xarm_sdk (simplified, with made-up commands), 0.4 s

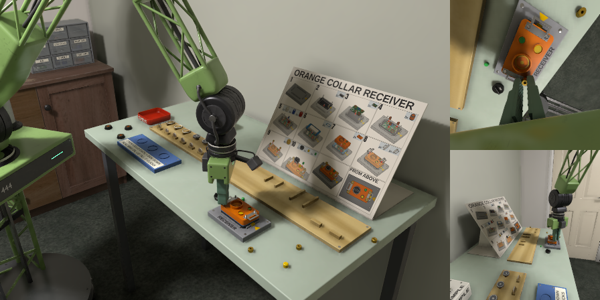R 799 9 861, 1 0 -100, 17 -99 0, 10. Camera 1069 -729 1410, -30 84 -46, 94 33 -1
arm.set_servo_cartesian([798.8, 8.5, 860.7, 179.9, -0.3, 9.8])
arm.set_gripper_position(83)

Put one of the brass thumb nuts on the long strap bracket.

arm.set_servo_cartesian([798.9, 8.6, 865.0, 179.8, 0.1, 21.9])
arm.set_gripper_position(206)
